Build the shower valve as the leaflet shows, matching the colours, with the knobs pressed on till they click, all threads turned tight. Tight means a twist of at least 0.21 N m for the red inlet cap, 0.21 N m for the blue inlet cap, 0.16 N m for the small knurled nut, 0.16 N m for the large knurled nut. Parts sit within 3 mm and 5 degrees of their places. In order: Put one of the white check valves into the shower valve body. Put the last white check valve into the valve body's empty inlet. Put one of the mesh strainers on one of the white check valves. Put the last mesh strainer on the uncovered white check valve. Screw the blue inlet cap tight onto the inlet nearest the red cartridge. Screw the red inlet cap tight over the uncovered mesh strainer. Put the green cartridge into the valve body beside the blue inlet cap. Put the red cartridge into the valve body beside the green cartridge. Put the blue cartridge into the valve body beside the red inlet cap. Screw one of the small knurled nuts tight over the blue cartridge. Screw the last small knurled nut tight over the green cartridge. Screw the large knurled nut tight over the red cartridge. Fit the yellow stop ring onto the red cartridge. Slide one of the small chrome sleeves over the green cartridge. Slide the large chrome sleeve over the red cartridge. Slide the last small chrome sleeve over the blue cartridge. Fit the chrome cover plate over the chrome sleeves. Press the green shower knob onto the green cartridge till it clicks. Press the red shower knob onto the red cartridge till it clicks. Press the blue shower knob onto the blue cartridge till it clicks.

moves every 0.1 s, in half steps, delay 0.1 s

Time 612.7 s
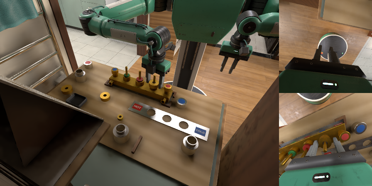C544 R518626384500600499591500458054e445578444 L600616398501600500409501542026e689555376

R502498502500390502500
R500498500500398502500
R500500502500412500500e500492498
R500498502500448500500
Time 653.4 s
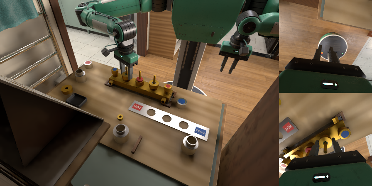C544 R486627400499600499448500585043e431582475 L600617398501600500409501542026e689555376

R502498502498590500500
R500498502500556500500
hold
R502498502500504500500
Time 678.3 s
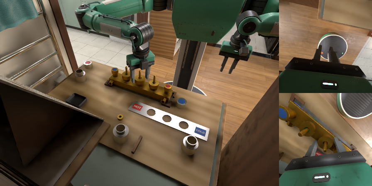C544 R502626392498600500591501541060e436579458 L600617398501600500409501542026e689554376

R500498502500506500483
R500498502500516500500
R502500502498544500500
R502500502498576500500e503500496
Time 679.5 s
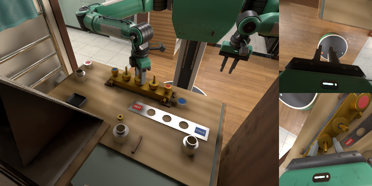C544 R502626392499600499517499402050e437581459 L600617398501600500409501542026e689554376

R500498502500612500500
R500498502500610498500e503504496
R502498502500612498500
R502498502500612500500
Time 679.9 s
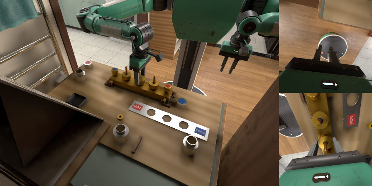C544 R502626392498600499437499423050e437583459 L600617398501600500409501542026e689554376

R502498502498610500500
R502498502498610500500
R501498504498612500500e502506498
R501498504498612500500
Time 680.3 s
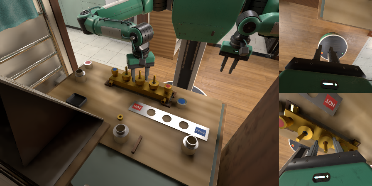C544 R502626392499600500400499498050e437585459 L600616398501600500409501542026e689554376

R501498504498610500500
R501498504498610500500
R502498502500612500500e503506496
R502498502500612500500
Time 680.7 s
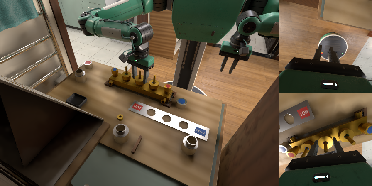C544 R502626392499600499433500574050e438587459 L600616398501600500409501542026e689554376

R502498502500610500500
R502498502500610500500
R502498502500602500500
R502498502500586500500
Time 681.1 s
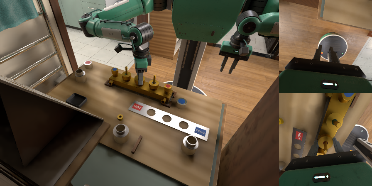C544 R502626392498600499509501600050e439589459 L600617398501600500409501542026e689554376

R502498502500552500500
R502498502500518500500
hold
hold
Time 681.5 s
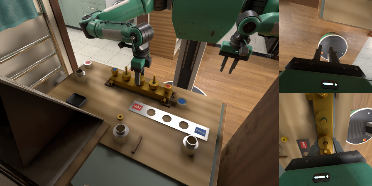C544 R502626392498600500532501595050e439590459 L600617398501600500409501542026e689554376

R502498502500460500510e498490498
R502498502502418500500
R502498502502398502500
R500498502500390502500
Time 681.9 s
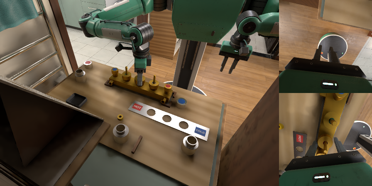C544 R502626392498600500481500598060e438588458 L600616398501600500409501542026e689554376

R500500502502386500500e498488500
R502498502502386500500
R502496500502384502500
R502498502502386502500
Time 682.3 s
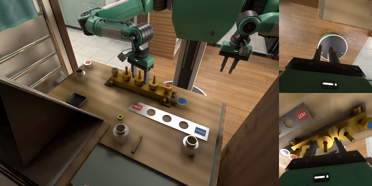C544 R502626392498600500412499547060e438586459 L600617398501600500409501542026e689554376

R500500502502386500500e498486498
R500498502502384500500
R502496500500384502500
R502498500500386502500
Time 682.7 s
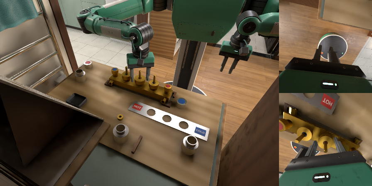C544 R502626392498600499408498462060e437584459 L600617398501600500409501542026e689554376

R500500502502386502500
R500498502502384500500
R502498502502386500500e498488498
R502498502502386502500
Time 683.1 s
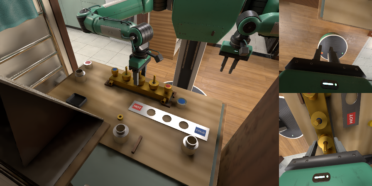C544 R502626392499600500471500404060e437582459 L600617398501600500409501542026e689554376

R502498502500386502500
R502498502500384500500
R500498502502384500500
R500498500502386502500e498490498
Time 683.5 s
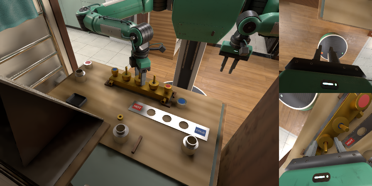C544 R502626393499600500556501417060e437581459 L600616398501600500409501542026e689554376

R502498500500386502500
R502498502500386502500
R502498502502384500500
R502498502502386500500e501490496
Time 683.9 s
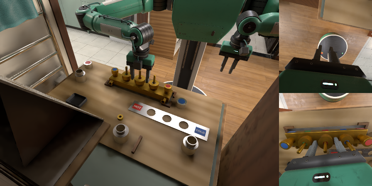C544 R502626393498600500600502491060e436580459 L600617398501600500409501542026e689554376

R502498502500394502500
R502498502500410502500
R500498500500446500500
R500498500
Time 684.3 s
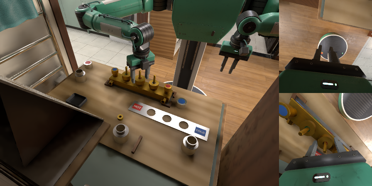C544 R502626392498600499585502553060e436578459 L600616398501600500409501542026e689554376

R502498502500498500500
R502498502
R502498502500502500483
R500498500500506500500
R500498500500514500500
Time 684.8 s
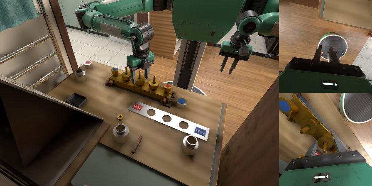C544 R502626392498600500585502553048e436578459 L600617398501600500409501542026e689554376

R502498502500544500500
R502498502498578500500
R502498502498600500494
R502498502498610500500e503502496
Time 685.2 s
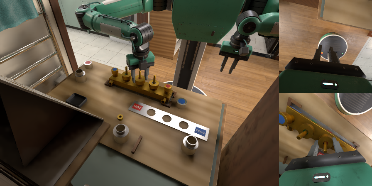C544 R502626392498600500599502512049e436580459 L600617398501600500409501542026e689554376

R502498502500612500500
R502498502500614500500
R502498502500614500500
R502498502500612500500
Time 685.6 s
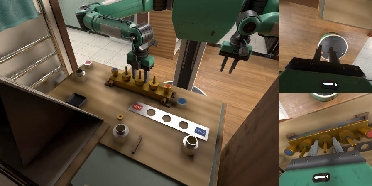C544 R502626392499600500573501432048e437581459 L600617398501600500409501542026e689554376

R500498502500612500500e500502498
R500498502500612500500
R500498502500614500500
R500498502498614500500
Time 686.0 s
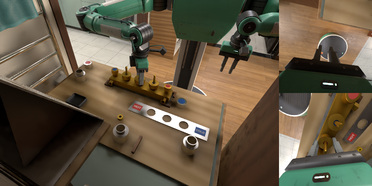C544 R502627392499600499495499400048e437582459 L600617398501600500409501542026e689554376

R500498502498614500500
R500498502498614500500e502506498
R500498502498614500500
R499498504498614500500
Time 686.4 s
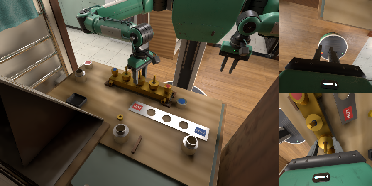C544 R502627392499600500420499440048e437584459 L600616398501600500409501542026e689554376

R501498504498614500500
R501498504500614500500e503508496
R501498504500614500500
R501498504500614500500
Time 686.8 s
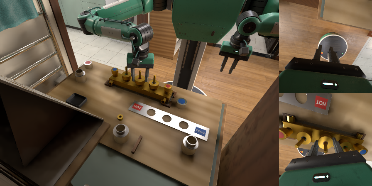C544 R502627392499600499403499523048e438586459 L600617398501600500409501542026e689554376

R501498504500614500500
R501498504500612500500e503506496
R502498502500604500500
R500498502500592500500
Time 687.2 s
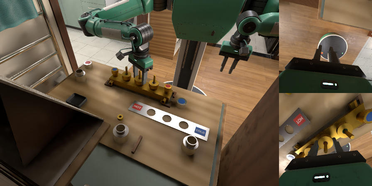C544 R502627392499600499454500589050e438588459 L600617398501600500409501542026e689554376

R498498502500556500500
R500498502500522502500
hold
hold
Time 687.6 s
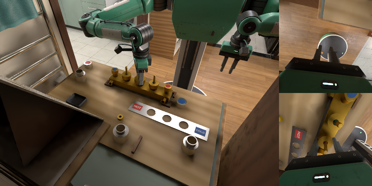C544 R502627392498600499486500599049e438589459 L600617398501600500409501542026e689554376

R502498502500530500500
R500498502500556500500
R500498502500542500504
R502498502500518500490
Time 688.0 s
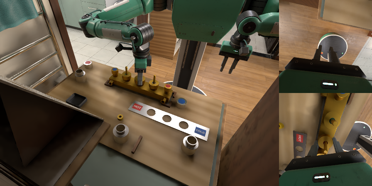C544 R502627392498600500510501600050e439590459 L600617398501600500409501542026e689554376

hold
hold
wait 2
R500498502500502500510
hold
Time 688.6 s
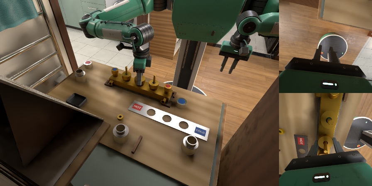C544 R502627392498600499513501599050e439590458 L600617398501600500409501542026e689554376

hold
hold
hold
hold
R502478502500488500500
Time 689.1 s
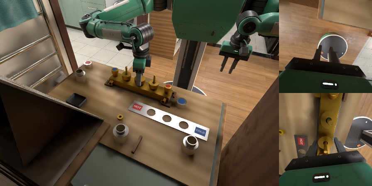C544 R502627392498600499514501599060e439590459 L600617398501600500409501542026e689554376

R502456500500476500479e498472489
R499434496500466500500e492444488
R496424489500458498500e495428485
R489436472500454498500e499438484
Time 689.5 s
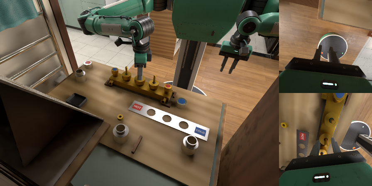C544 R501616391498600499493501600039e437579456 L600617398501600500409501542026e689554376

R480462452500452500500e508468477
R470498430500452500500e515494470
R463528410500454500500e520510465
R460552404500454500500e525516460
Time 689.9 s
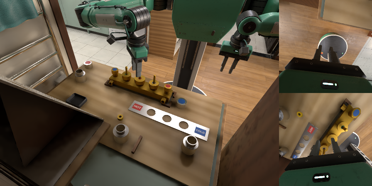C544 R496611378500600499458500591039e440575450 L600617398501600500409501542026e689554376

R461568408500454500500
R462570416500454502500
R465566423498454502500
R472554436498454502500
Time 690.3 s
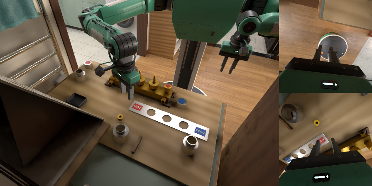C544 R487625358500600501428500570039e447580441 L600617398501600500409501542026e689554376

R480540452498456502500
R487526469498466502500
R491516482498476502500
hold
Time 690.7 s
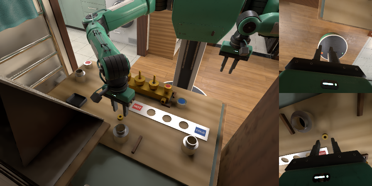C544 R483634349500600500411500546039e450582437 L600617398501600500409501542026e689554376

R500500500500496500500
hold
hold
hold
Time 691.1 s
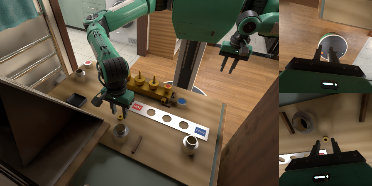C544 R483634348500600500409500542039e451582437 L600617398501600500409501542026e689554376

R500512502
R500524502
R500524502
R500516502e502502498
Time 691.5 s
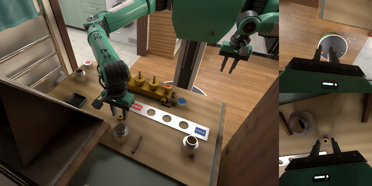C544 R482639348500600501409500542039e451584437 L600617398501600500409501542026e689554376

R502508502
hold
hold
R500498500500500500477
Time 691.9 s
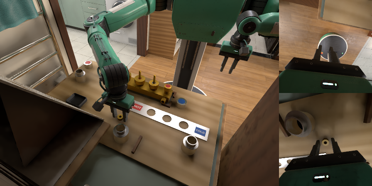C544 R483640348500600500409500542039e451584437 L600617398501600500409501542026e689554376

hold
R502498502
hold
hold
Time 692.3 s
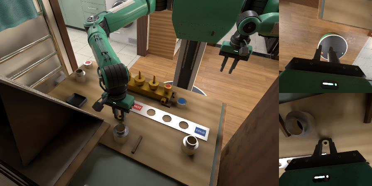C544 R482640348500600501409499542023e451584437 L600617398501600500409501542026e689554376

R500498502500500500492
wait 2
R503482507
R508464514
R516448535
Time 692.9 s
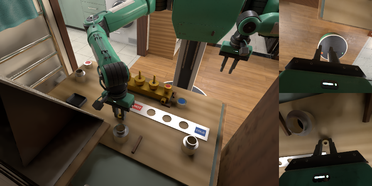C544 R483636349500600500409500542023e450582438 L600617398501600500409501542026e689554376

R526440559
R533434579
R539432590500500500500e469476539
R540434594e471476540
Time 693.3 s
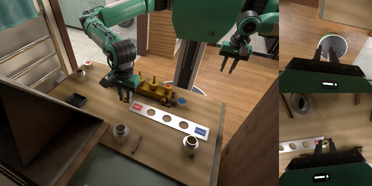C544 R490622365499600499409500542023e443578446 L600616398501600500409501542026e689554376

R540436594e476476534
R538444586
R533456579
R529474568
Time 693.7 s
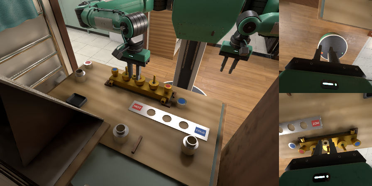C544 R498611383499600499409500542023e438574454 L600617398501600500409501542026e689554376

R525490555500500500500
R518500538
R510502522
R504502511
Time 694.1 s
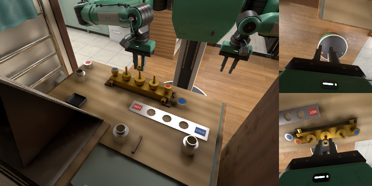C544 R502610392499600499409500543023e437574457 L600616398501600500409501542026e689554376

hold
hold
R502498502
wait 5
R502504502
R502508502
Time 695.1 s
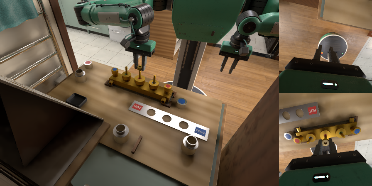C544 R502610392499600499409500542023e436574457 L600617398501600500409501542026e689554376

R500510500
R500508500
R502506502
R502506502
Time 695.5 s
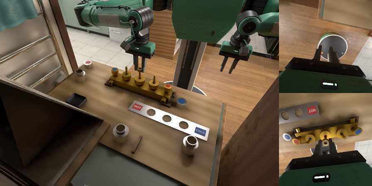C544 R502612392499600499409500543023e436575457 L600617398501600500409501542026e689554376

hold
hold
hold
R502512502
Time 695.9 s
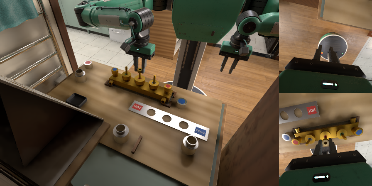C544 R502613392499600499409500542023e436575457 L600617398501600500409501542026e689554376

R502526502
R500534500
R500534500
R502526502
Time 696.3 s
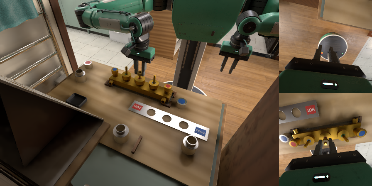C544 R502620392499600499409500542023e436578458 L600617398501600500409501542026e689554376

R502516502500502500511
hold
R500500500500500500500
hold
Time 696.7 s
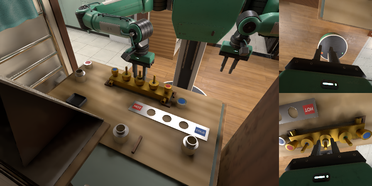C544 R502623392499600500410500543034e436579459 L600617398501600500409501542026e689554376

R502498502
hold
hold
hold
R502478502
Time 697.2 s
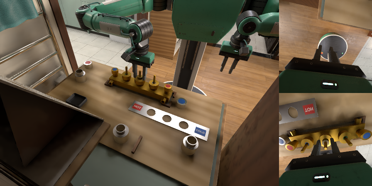C544 R502623392499600500410500543034e436579459 L600617398501600500409501542026e689554376

R500456502500500500517e501478492
R491438503e499468496
R481432507
R453452514
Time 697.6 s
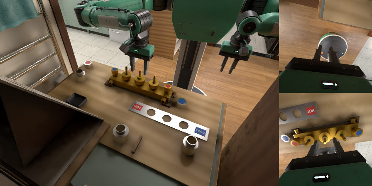C544 R500611393499600500410500543051e436574459 L600617398501600500409501542026e689554376

R422480519
R396498525
R380508526
R376518527
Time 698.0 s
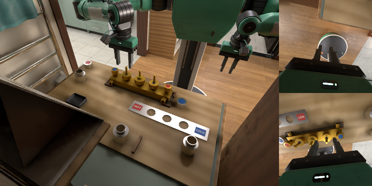C544 R477609397500600500410500543051e430572476 L600616398501600500409501542026e689554376

R379526528e483494584
R379532528e489492575
R382532526
R388530525
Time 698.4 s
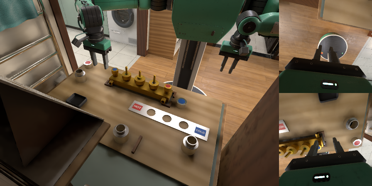C544 R450616403500600500410500543051e427571494 L600616398501600500409501542026e690554376

R397528523
R414522518
R434516515
R458510511
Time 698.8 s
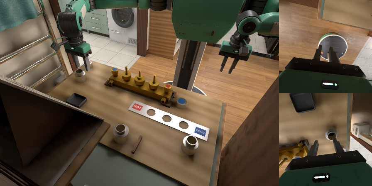C544 R430622408501600500410501543051e427571502 L600616398501600500409501542026e689554376

R476506508
R491500503
hold
R502496500
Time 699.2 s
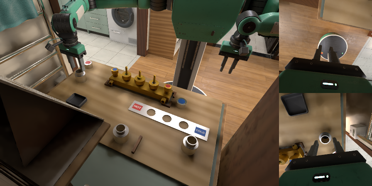C544 R427623408500600500410500543051e427571503 L600617398501600500409501542026e689554376

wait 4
R504496501
hold
hold
hold
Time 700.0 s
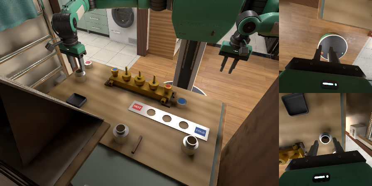C544 R427623408500600500410500543051e427571503 L600616398501600500409501542026e689554376

R504514501
R506528501
R504526501
R502518500
